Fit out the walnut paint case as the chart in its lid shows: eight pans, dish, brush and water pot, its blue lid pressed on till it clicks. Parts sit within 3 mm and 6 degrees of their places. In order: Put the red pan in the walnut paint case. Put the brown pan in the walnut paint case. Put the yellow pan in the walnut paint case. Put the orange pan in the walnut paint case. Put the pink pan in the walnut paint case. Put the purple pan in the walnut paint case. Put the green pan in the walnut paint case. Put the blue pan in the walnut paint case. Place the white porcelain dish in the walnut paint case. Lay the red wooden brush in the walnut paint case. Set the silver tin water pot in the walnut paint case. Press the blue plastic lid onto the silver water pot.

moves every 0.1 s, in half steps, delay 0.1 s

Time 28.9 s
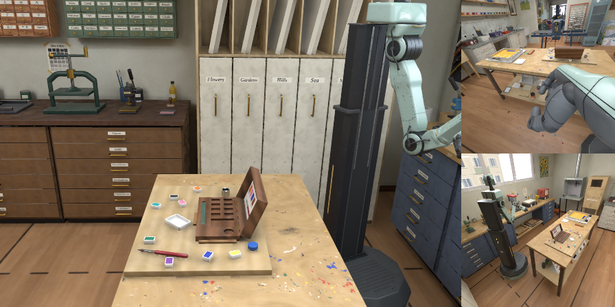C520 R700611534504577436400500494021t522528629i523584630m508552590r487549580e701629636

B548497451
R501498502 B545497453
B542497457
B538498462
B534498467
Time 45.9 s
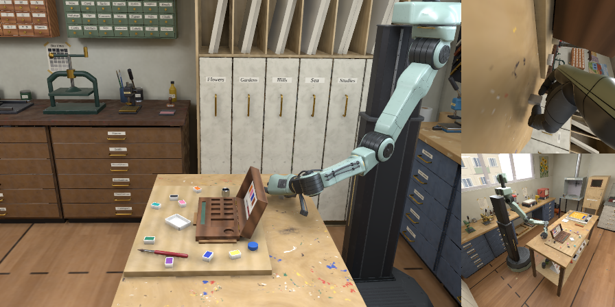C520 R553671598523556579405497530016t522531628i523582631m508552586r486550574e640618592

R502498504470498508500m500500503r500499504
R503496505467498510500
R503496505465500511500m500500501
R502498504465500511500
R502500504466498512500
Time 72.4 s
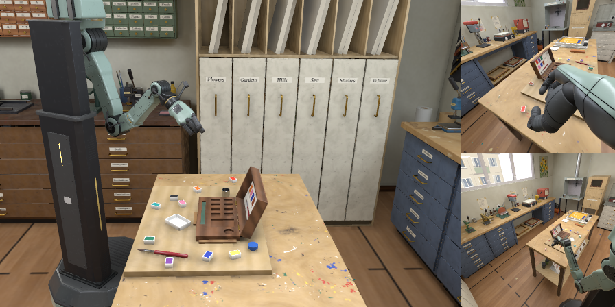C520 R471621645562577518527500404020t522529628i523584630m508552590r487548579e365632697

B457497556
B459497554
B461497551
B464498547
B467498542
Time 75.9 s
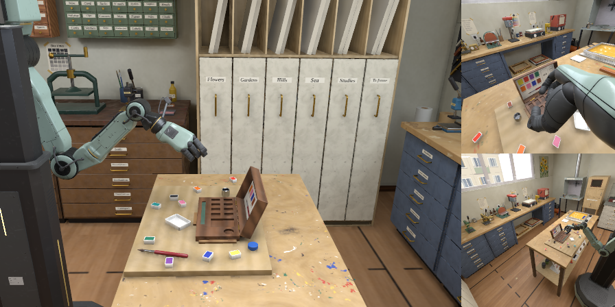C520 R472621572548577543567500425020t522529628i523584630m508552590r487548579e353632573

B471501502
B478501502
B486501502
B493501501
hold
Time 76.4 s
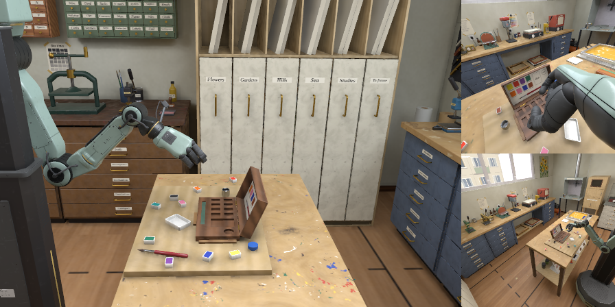C520 R473621560548577543567500426020t522529628i523584630m508552590r487548579e354632559

hold
hold
hold
R499502498 B500500500
R500504500
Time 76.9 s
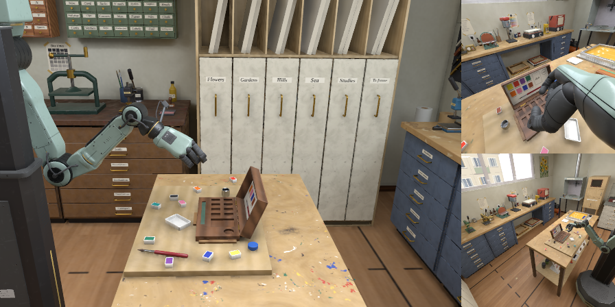C520 R473621560548577543567500426020t522529628i523584630m508552590r487548579e354632558

R502512508
R506520517501502497500
R513532536504502496500
R519544556504504496500
R524552571504506494500
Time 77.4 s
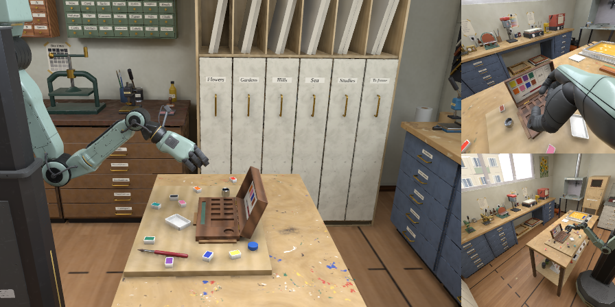C520 R475627566549575544566500425020t522529628i523584630m508552590r487548579e351633559

R530556583505506493500
R532556587504506496500
R530554588503506496500
R530554588501506497500
R533556589498508501500
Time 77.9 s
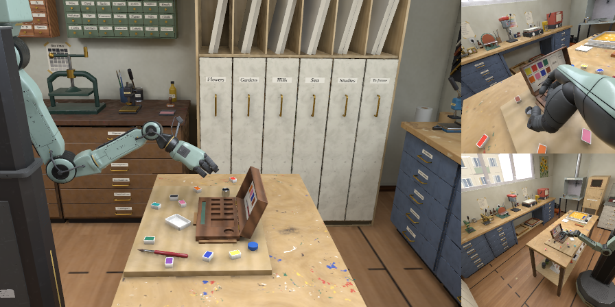C520 R484643589555572543562500421020t522529628i523584630m508552590r487548579e351632566

R533554589497508504500
R533554589497506504500
R532554587496506506500
R530550583495506509500
R526544576494506510500
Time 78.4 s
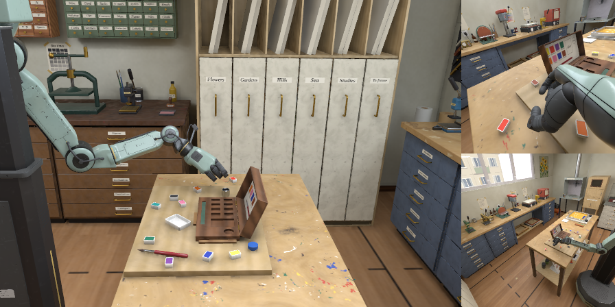C520 R493658613554575537556500417020t522529628i523584630m508552590r487548579e363627577

R523538569494504510500
R521530561494504510500
R519526553494504510500
R515518539495502509500
R507510523
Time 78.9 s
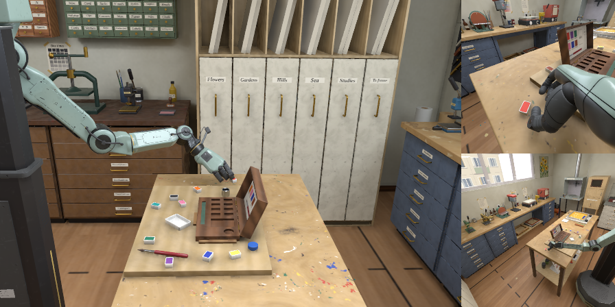C520 R499668630549582530552500415020t522529628i523584630m508552590r487548579e378614592

R502504508499500503500
hold
R500498500
hold
hold
R512508507
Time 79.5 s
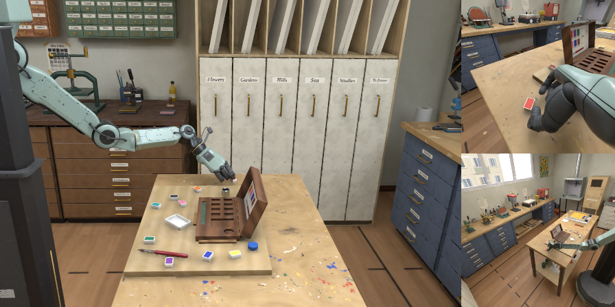C520 R500669632547583529552500415020t522529628i523584630m508552590r487548579e381610595

R523516515
R526518516499502498500
R521518514t500501500i500499500
R512512510t500504500i500495500
R504506503t500505500
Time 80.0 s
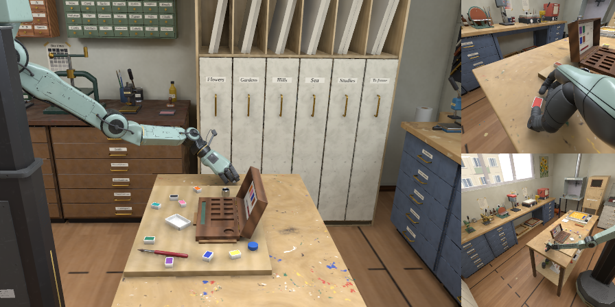C520 R505673636548583529552499414020t522529628i523584630m508552590r487548579e389600601

R499502498i500495500
Ri500496500
hold
Rt500498500i500498499m500500499
Rt501501499i501497498m500500497r500500497
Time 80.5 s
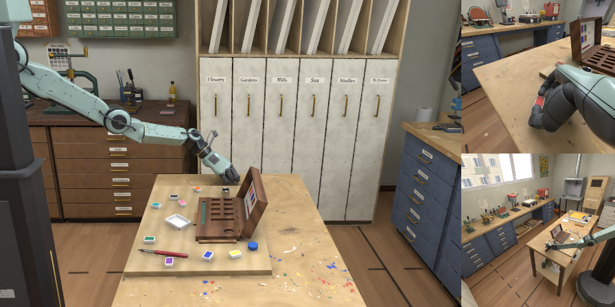C520 R506674636548583529552500414014t522533629i523578631m508552590r487548579e391598602

Rt501503499i501496498m500500496r500500496
Rt501505499i501495499m500500496
R500496500t500505498m500500496r500500497
R501490497m500500496r500500497
R498480492499498498500m500500496r500500497
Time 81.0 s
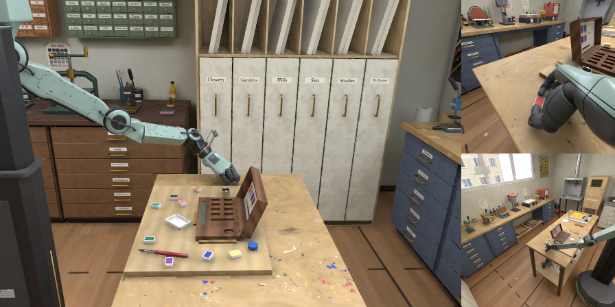C520 R506674636548583529552500414013t523533629i524578631m508552584r487548575e391598602

R494470487499496498500m500500496r500501497
R490468485500494500500i501494497m500500496r500501497
R491466482500492500500
R489470472500488500500m500501497r500501497
R485472465500484500500
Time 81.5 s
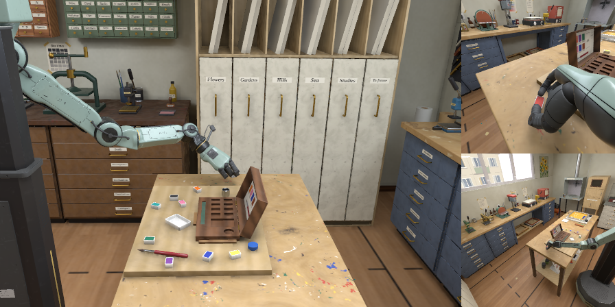C520 R504665632547583531556499417013t523533629i524578631m508552578r487549570e384608595

R484472463500484500500
R482472455502482499500m500501499r500502498
R479480439502474499500
R476486425500466500500
R481490416500464500500
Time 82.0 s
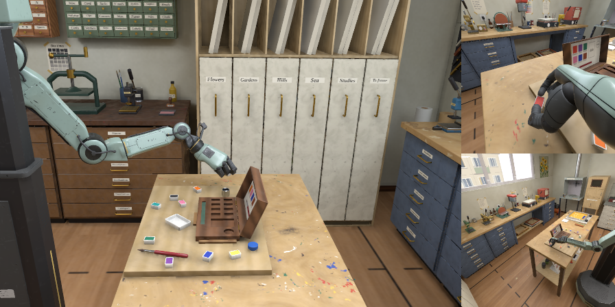C520 R498659618539583540572499431014t523533629i524578631m508554576r486552567e373621582

R486496413500464500500
R491500415500464500500
R494502416502464499500
R500500415502464499500
R507498414500464500500
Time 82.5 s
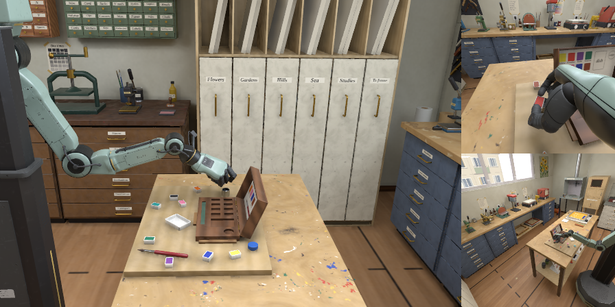C520 R494658595524583551591499460014t523533629i524578631m508554576r486552567e366627566

R514500411500464500500
R519502408501462502500
R522504413499464503500
R525506421500468500500
R520514441500476500500
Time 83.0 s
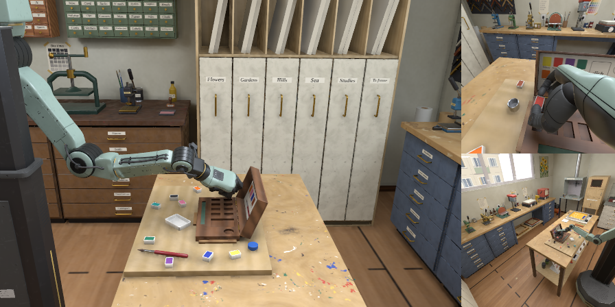C520 R498659571504583556600500493014t523533629i524578631m508554576r486552567e378620552

R512518465500486500500
R505518484499494498500
R502512495497498499500
hold
hold
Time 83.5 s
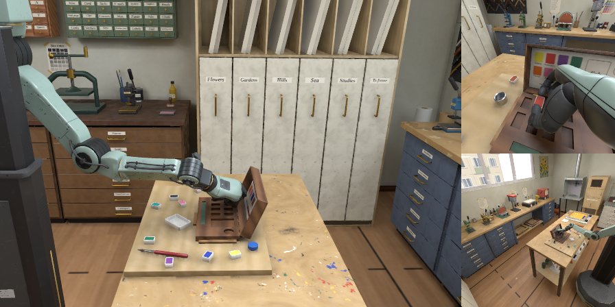C520 R500663564499583556600499504014t523533629i524578631m508554576r486552567e387613545

R500504500499500498500
R501508502499498498500
R501508502
R500506500499500498500
R500506500
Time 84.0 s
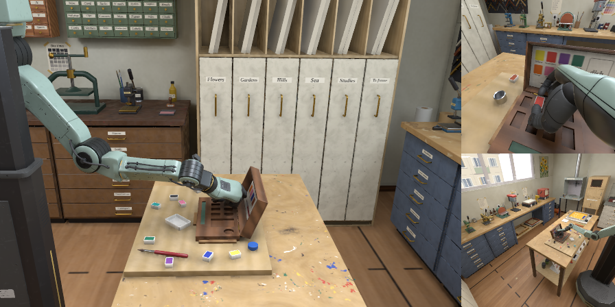C520 R500664564499583556600498504014t523533629i524578631m508554576r486552567e387613545

R498508501
R498506501
R500506500
R500504500
hold
